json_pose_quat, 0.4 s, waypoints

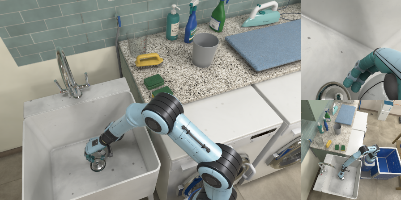R 769 341 68, -1 0 -100, 44 90 0, 31, tips 18 31 148, 28 80 149, 7 81 149, -12 48 78, -26 47 71. Camera 122 359 1223, 57 -31 -76, -50 -87 -1
{"arm": {"position": [0.769, 0.341, 0.068], "rotation": [0.003, -0.227, -0.974, 0.001], "gripper": 0.031, "thumb": [0.018, 0.031, 0.148], "index": [0.028, 0.080, 0.149], "middle": [0.007, 0.081, 0.149], "ring": [-0.012, 0.048, 0.078], "little": [-0.026, 0.047, 0.071]}}

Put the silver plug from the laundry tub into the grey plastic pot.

{"arm": {"position": [0.768, 0.347, 0.030], "rotation": [0.002, -0.227, -0.974, 0.000], "gripper": 0.032, "little": [-0.025, 0.047, 0.070]}}
